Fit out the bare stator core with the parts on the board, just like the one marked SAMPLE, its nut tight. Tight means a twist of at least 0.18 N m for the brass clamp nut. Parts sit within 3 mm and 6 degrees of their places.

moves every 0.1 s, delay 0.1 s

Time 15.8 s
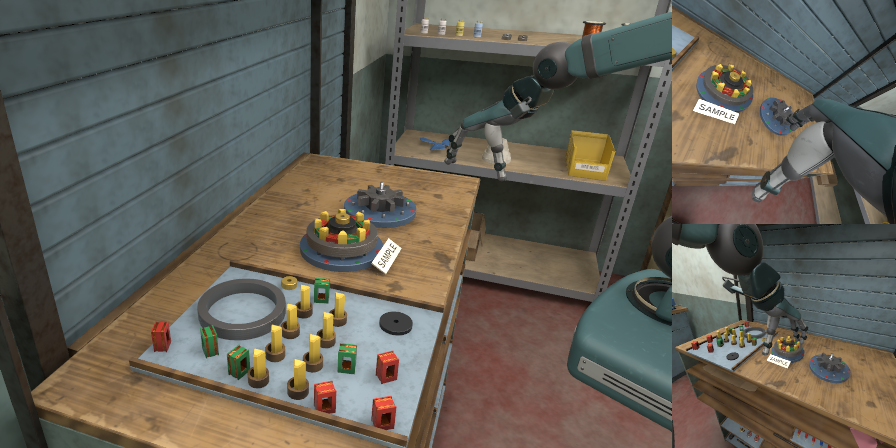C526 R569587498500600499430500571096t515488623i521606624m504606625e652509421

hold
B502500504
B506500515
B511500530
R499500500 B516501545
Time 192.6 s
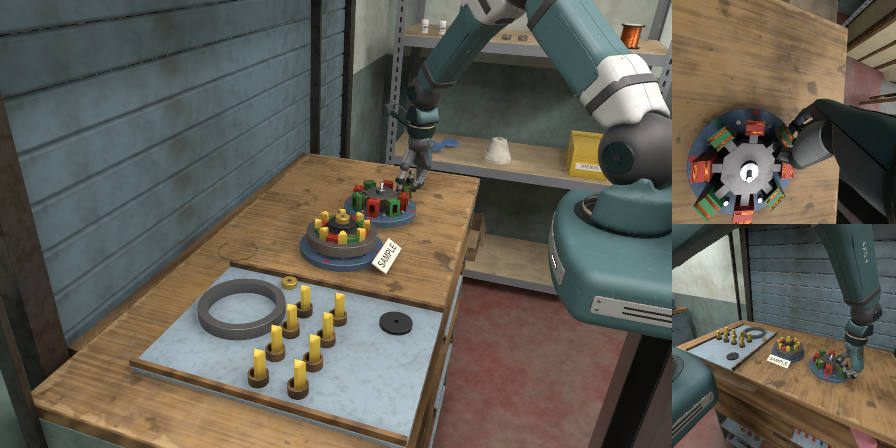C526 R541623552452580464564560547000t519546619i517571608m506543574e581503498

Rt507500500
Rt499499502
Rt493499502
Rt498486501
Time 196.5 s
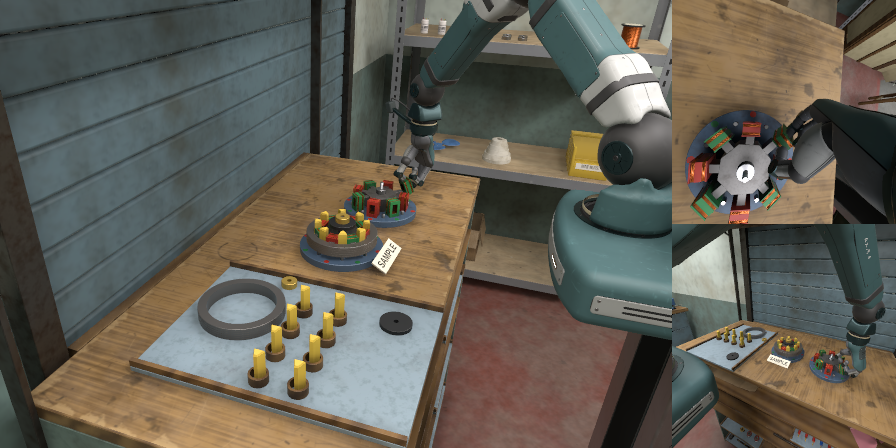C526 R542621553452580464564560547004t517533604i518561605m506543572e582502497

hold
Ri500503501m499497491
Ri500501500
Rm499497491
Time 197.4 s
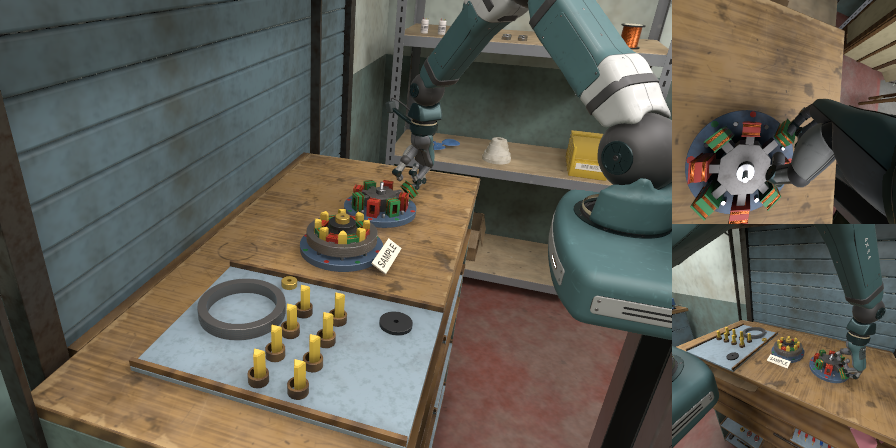C526 R542621553452580464564560547017t517525607i516573609m505540564e582502497

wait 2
R498498500
R496497499
R496497498
R496499498
R496500499
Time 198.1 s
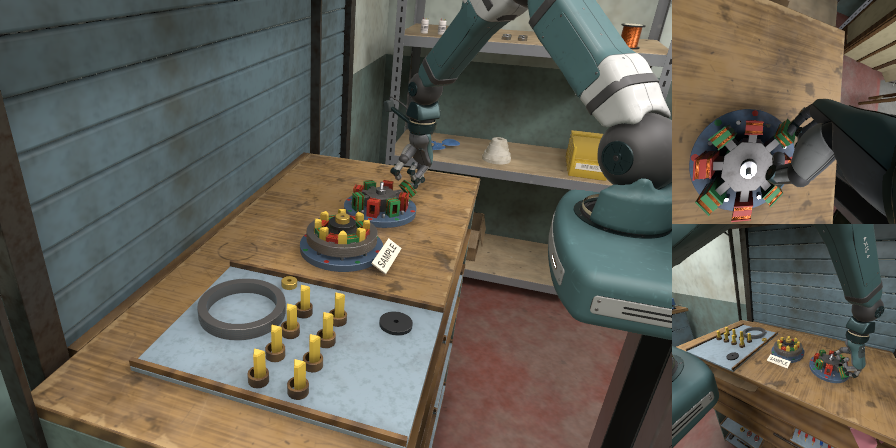C526 R541620552452580464564560547017t517525607i516573609m505540564e582502497

R496500499
R497500498
R497500498
R498502499
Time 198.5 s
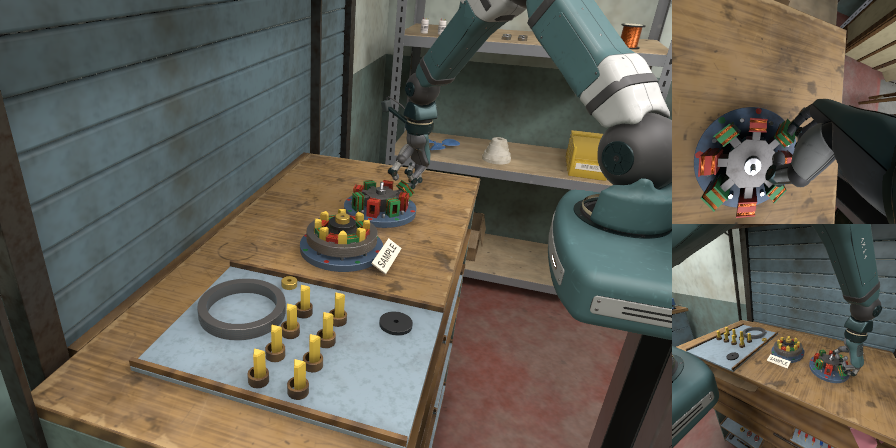C526 R539621551452580464564560547017t517525607i516573609m505540564e581502497

R500503500
R500503500
R500503500
R500503500
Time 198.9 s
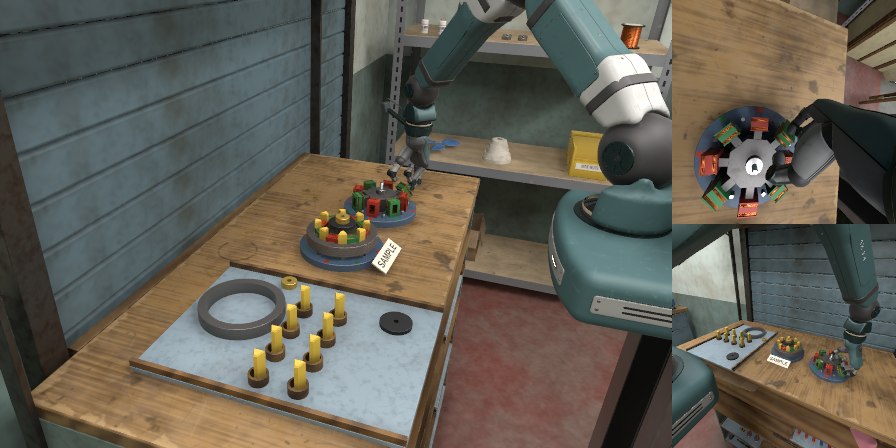C526 R539622551452580464564560547017t517525607i516573609m505540564e581503497

R500504500
R500504500
R500503499
R500503499
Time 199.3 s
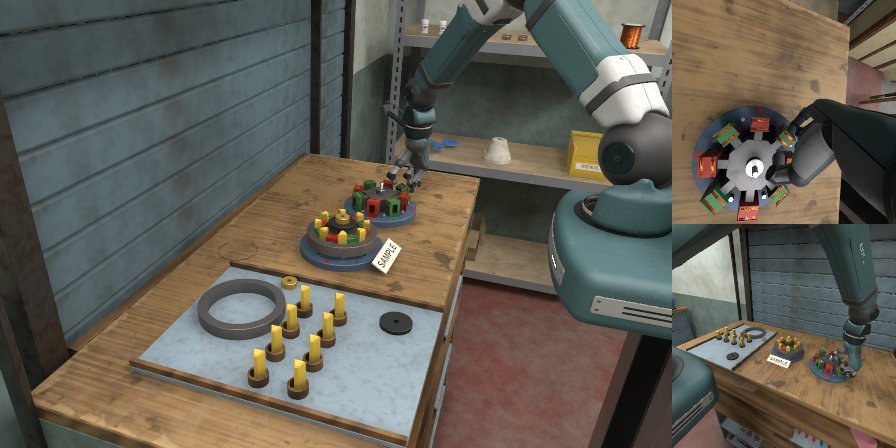C526 R539623551452580464564560547017t517525607i516573609m505540564e580504498

R501503500
R501503501
R502503501
R503502501
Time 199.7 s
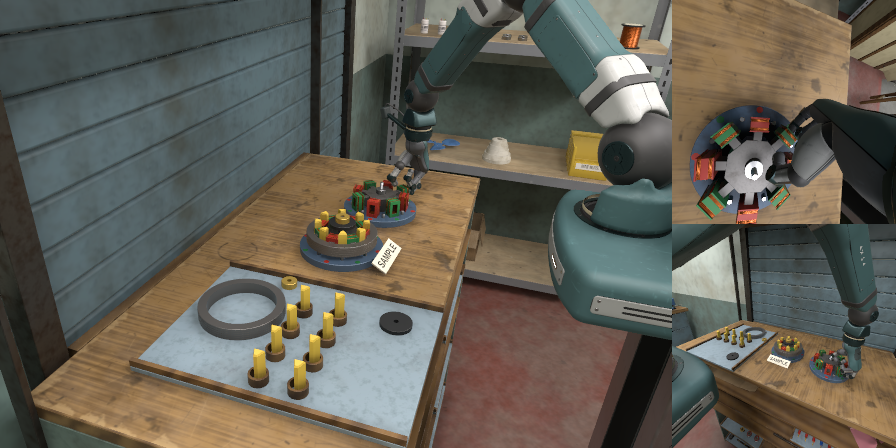C526 R539624551452580464564560547016t517525607i517573609m505540564e580504498

R504500502
R504500502
R504500502
R505500502
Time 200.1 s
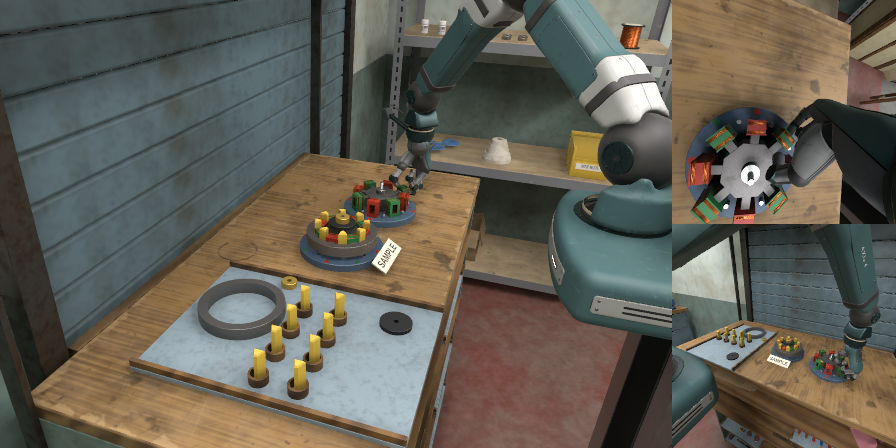C526 R541625552452580464564560547016t517525607i517573609m505540564e581504499

R504499502
R503500501
R501500500
hold
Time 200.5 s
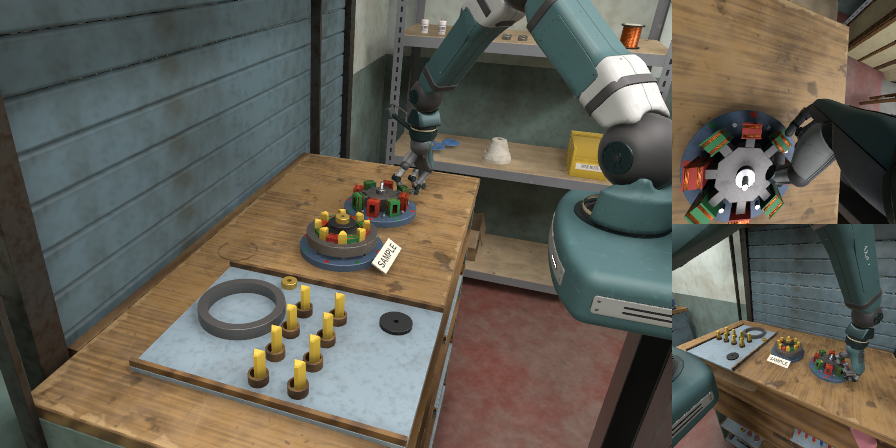C526 R542625553452580464564560547016t517525607i517573609m505540564e581504499

hold
R501492501
R502483501
R501472499500503500500
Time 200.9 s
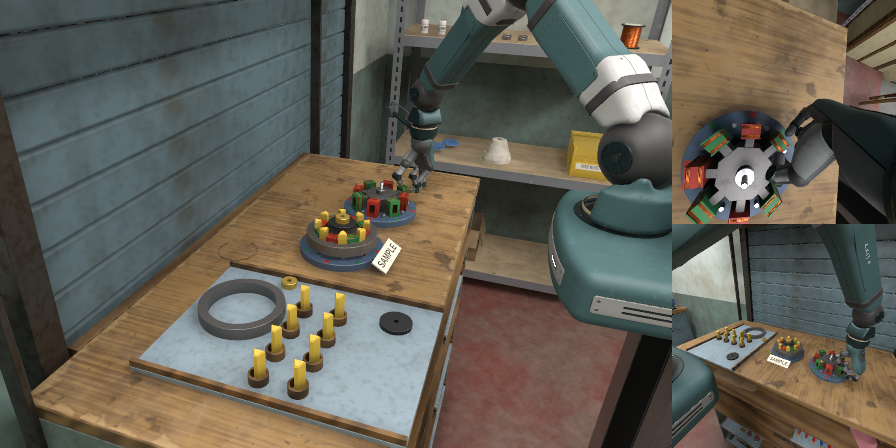C526 R542623553452580464564560547016t517525607i517573609m505540564e582504499

R499467496500508500500
R496475492500520500500
R494489489500531500500
R494497487500536500500
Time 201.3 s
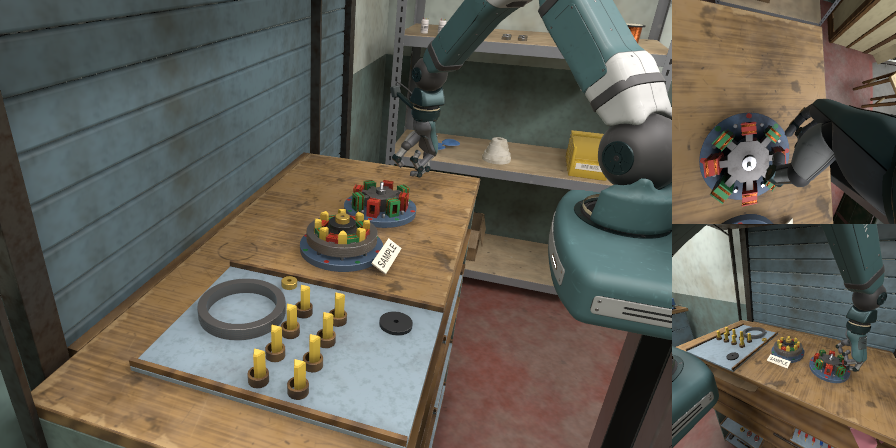C526 R541612551445580475573560533016t517525607i517573609m505540564e584497493

R495499487500537500500
R497500487500536500500
R498501487500534500500
R499503490500527500500
